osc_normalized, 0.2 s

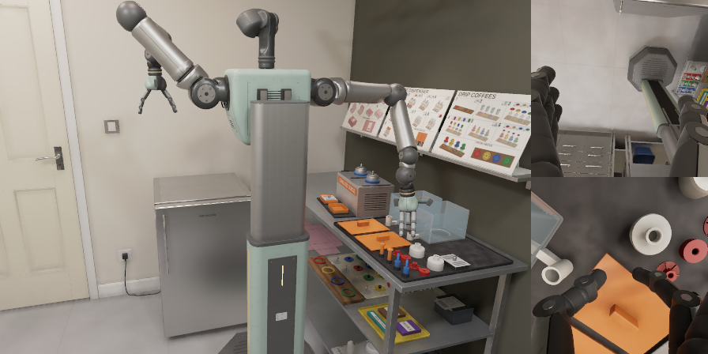R -141 -591 97, -14 -14 -98, -70 72 0, 28, tips 0 -24 145, 23 103 129, 0 22 146, -23 101 131. L 392 399 564, 0 0 -100, 0 -100 0, 126, tips 0 76 145, 23 -74 147, 0 -74 147, -23 -74 147. Base. Camera -1344 436 728, 92 -29 -27, -30 -95 1

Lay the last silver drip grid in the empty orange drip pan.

[-0.259, -0.126, -0.050, 0.000, 0.000, 0.000, 0.56, 0.000, 0.000, 0.000, 0.000, 0.000, 0.000, 0.000, 0.000, 0.000, 0.000, 0.000, 0.000, 0.000, 0.000, 0.000, 0.000, 0.000, 0.000, -1.00, 0.000, 0.000, 0.000, 0.000, 0.000, 0.000, 0.000, 0.000, 0.000, 0.000, 0.000, 0.000, 0.000, 0.000, 0.000]
